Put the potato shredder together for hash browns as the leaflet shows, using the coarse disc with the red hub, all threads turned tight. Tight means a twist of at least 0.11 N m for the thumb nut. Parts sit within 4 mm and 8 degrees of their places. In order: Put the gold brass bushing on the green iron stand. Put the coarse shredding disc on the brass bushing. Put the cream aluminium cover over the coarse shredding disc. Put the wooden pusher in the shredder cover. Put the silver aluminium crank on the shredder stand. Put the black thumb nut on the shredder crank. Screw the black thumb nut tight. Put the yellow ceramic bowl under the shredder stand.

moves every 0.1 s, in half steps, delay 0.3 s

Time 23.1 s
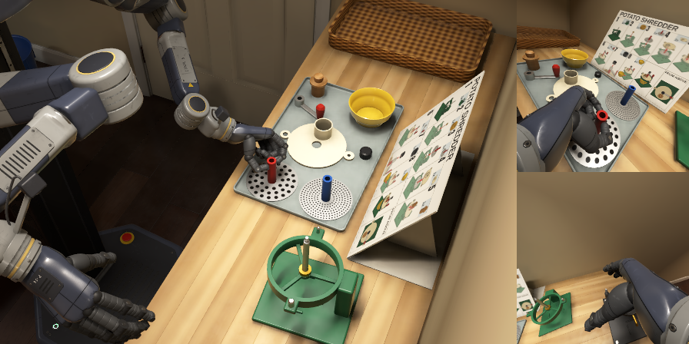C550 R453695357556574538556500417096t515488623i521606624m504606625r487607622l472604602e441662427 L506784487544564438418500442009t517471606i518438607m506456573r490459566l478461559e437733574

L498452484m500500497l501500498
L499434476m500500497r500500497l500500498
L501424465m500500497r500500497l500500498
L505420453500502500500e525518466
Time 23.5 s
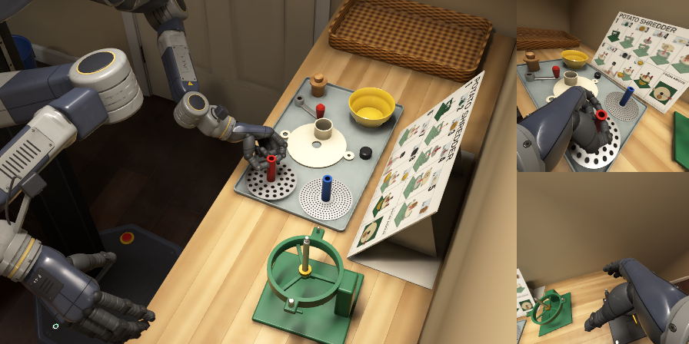C550 R453695357556574538556500417096t515488623i521606624m504606625r487607622l472604602e441662427 L506780486544564438418500442007t518469606i518439608m506456569r490459562l479460556e438733574

L509420442498504499500i500509496m500500497r500499497l500499498e530526450
L514422435498504499500e528532435
L513424432500504500500e531532423
L513424432500504500500m500499498r500499498l500499499e544520419
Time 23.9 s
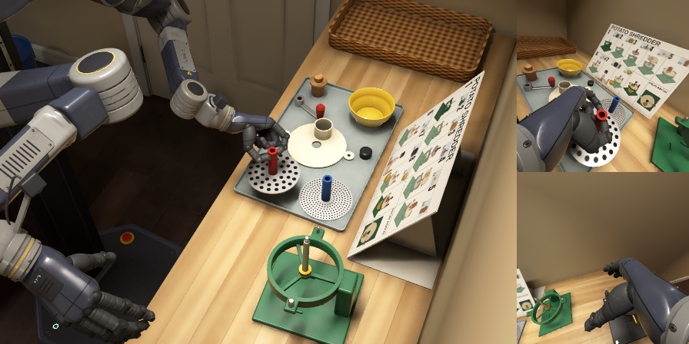C550 R453695357556574538556500417096t515488623i521606624m504606625r487607622l472604602e441662427 L507764477543565437418500443007t518469606i519439608m506456566r490459559l479460553e443736567

L514426431498504499500e559504421
L514428428498504499500e574486424
L516430424499506497500e584470423
L515432422499506497500e581460424
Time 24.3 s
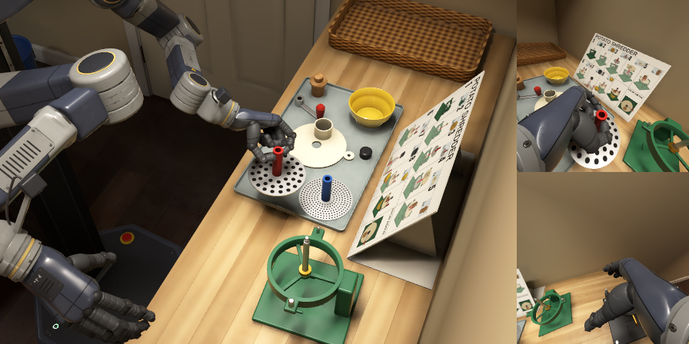C550 R453695357556574538556500417096t515488623i521606624m504606625r487607622l472604602e441662427 L510748462541565436416499446007t518469607i518439608m506456563r490458557l478459552e452741550

L518438418498506499500e571454420
L518444414498506499500e561450421
L516452410500506500500e550448420
L517458408500506500500e538450420
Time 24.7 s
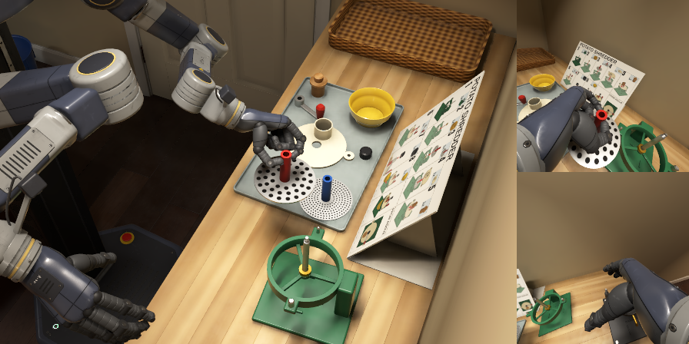C550 R453695357556574538556500417096t515488623i521606624m504606625r487607622l472604602e441662427 L514733445539565434414500449007t518469607i518439608m506455563r490458556l478458551e469733533

L520464408498506499500e529452423
L520472408498506499500e519454427
L518486418498506499500e510464437
L514502435498506499500
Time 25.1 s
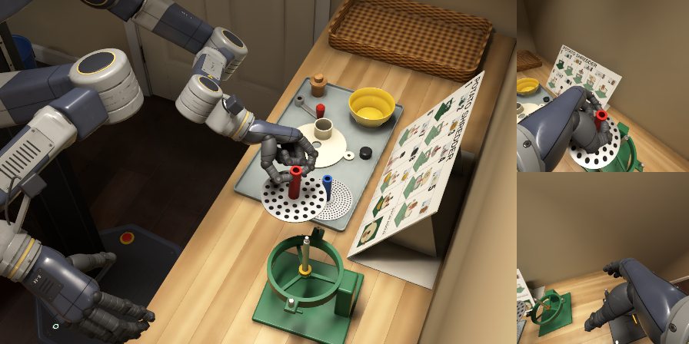C550 R453695357556574538556500417096t515488623i521606624m504606625r487607622l472604602e441662427 L518724425536565433412500453007t518469607i518439608m506455563r490458556l478458551e478722516

L509516465
L503522492
L499516504
hold
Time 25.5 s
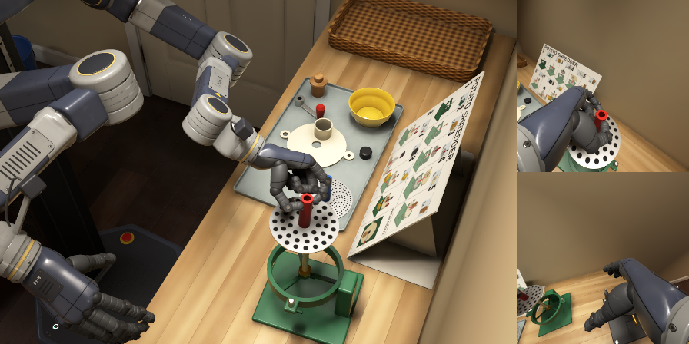C550 R453695357556574538556501417096t515488623i521606624m504606625r487607622l472604602e441662427 L522722408533564431410499457007t518469607i518439608m506455563r490458556l478458551e479716505

L499500504
hold
hold
hold
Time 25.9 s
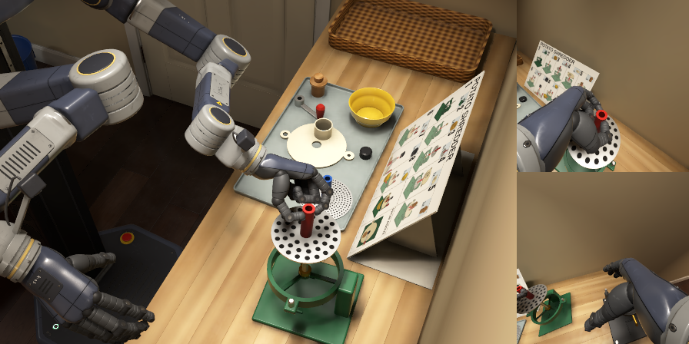C550 R453695357556574538556500417096t515488623i521606624m504606625r487607622l472604602e441662427 L522725408533564430410499457007t518469607i518439608m506455563r490458556l478458551e478717505

L497508501503500495500
L498518499505500492500
L498524499
L497526501
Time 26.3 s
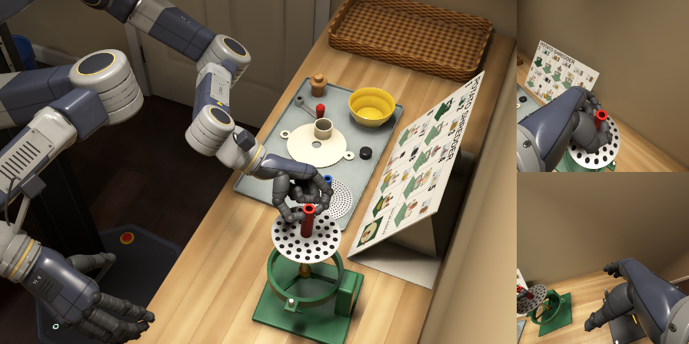C550 R453695357556574538556501417096t515488623i521606624m504606625r487607622l472604602e441662427 L522726408534564431410501457007t518469607i518439608m506455563r490458556l478458551e478718505

L498522503
L498514503
hold
hold
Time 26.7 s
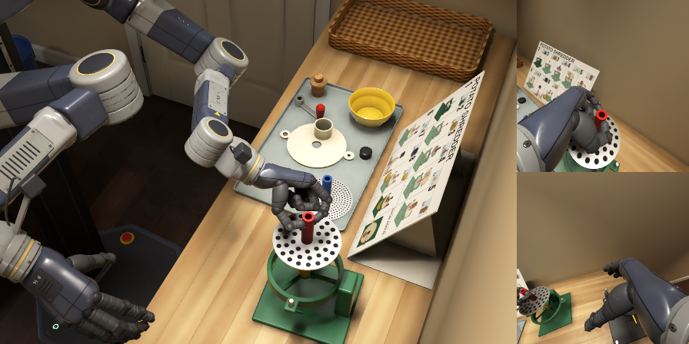C550 R453695357556574538556501417096t515488623i521606624m504606625r487607622l472604602e441662427 L522731407535564432410504457007t518469607i518439608m506455563r490458556l478458551e477720506

L499498502
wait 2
Lt500495498i502509495r499499500
L498500503
L498508503e502496501
